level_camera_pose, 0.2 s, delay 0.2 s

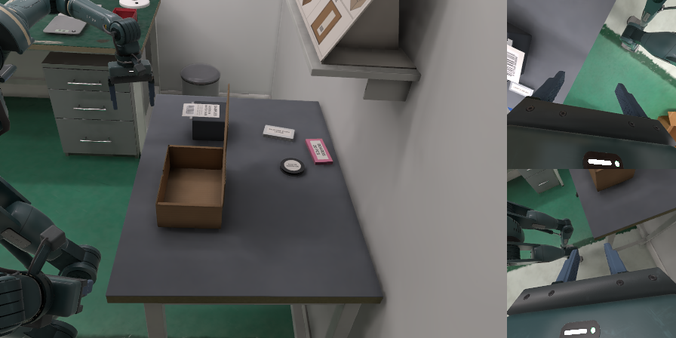R -255 613 426, 7 73 67, 99 0 -10, 46. L -298 657 1086, 2 100 -8, -94 -1 -33, 94. Base. Camera 1605, 5 63 78, 100 -8 0
R436653356507573567599500490046 L426664521502600492406499467094 B500500500

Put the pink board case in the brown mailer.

L426664522 B573558461
